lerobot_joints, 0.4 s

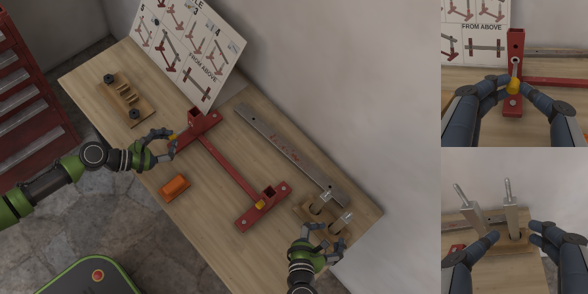R joints 23 15 80 65 -71 33, 719 -339 146, 88 0 -47, 0 -100 0, 42, tips 0 -30 146, 12 29 147, -12 29 147. L joints 0 -13 98 70 -40 22, 583 163 86, 94 6 -33, 3 -100 -7, 10, tips 0 14 144, 12 -14 146, -12 -12 146. Torso joints 667. Base. Camera 297 -332 1270, 30 29 -91, 76 -64 4
{"right_j1.pos": 23.2, "right_j2.pos": 15.1, "right_j3.pos": 80.5, "right_j4.pos": 65.4, "right_j5.pos": -70.6, "right_j6.pos": 33.0, "right_grip.pos": 33, "right_thumb_x.pos": 0.0, "right_thumb_y.pos": -30.1, "right_thumb_z.pos": 145.6, "right_index_x.pos": 11.5, "right_index_y.pos": 28.5, "right_index_z.pos": 146.6, "right_middle_x.pos": -11.5, "right_middle_y.pos": 28.8, "right_middle_z.pos": 146.6, "left_j1.pos": 0.2, "left_j2.pos": -13.1, "left_j3.pos": 97.7, "left_j4.pos": 69.6, "left_j5.pos": -39.9, "left_j6.pos": 21.9, "left_grip.pos": 8, "left_thumb_x.pos": 0.0, "left_thumb_y.pos": 13.7, "left_thumb_z.pos": 144.2, "left_index_x.pos": 11.5, "left_index_y.pos": -13.8, "left_index_z.pos": 146.3, "left_middle_x.pos": -11.5, "left_middle_y.pos": -12.4, "left_middle_z.pos": 146.0, "t1.pos": 667.3, "forward.pos": 0.0, "left.pos": 0.0, "turn_left.pos": 0.0}

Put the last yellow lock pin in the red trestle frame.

{"right_j1.pos": 23.2, "right_j2.pos": 15.1, "right_j3.pos": 80.5, "right_j4.pos": 65.5, "right_j5.pos": -70.6, "right_j6.pos": 33.1, "right_grip.pos": 34, "right_thumb_x.pos": 0.0, "right_thumb_y.pos": -30.1, "right_thumb_z.pos": 145.0, "right_index_x.pos": 11.5, "right_index_y.pos": 29.7, "right_index_z.pos": 146.5, "right_middle_x.pos": -11.5, "right_middle_y.pos": 29.1, "right_middle_z.pos": 146.7, "left_j1.pos": -0.7, "left_j2.pos": -11.5, "left_j3.pos": 96.9, "left_j4.pos": 66.7, "left_j5.pos": -38.6, "left_j6.pos": 25.8, "left_grip.pos": 0, "left_thumb_x.pos": 0.0, "left_thumb_y.pos": -1.0, "left_thumb_z.pos": 138.0, "left_index_x.pos": 11.5, "left_index_y.pos": -0.9, "left_index_z.pos": 141.3, "left_middle_x.pos": -11.5, "left_middle_y.pos": -0.7, "left_middle_z.pos": 141.2, "t1.pos": 667.3, "forward.pos": -0.1, "left.pos": 0.0, "turn_left.pos": 0.0}
